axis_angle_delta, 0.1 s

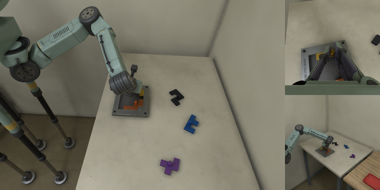R 723 -39 46, 24 65 -72, 94 -34 0, 13. Camera 705 -646 643, 5 68 -73, 100 -5 2

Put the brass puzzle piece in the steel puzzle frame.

position: 0.0 0.0 -0.1; rotation: -0.01 0.08 -1.00 0.5; gripper: 3.0
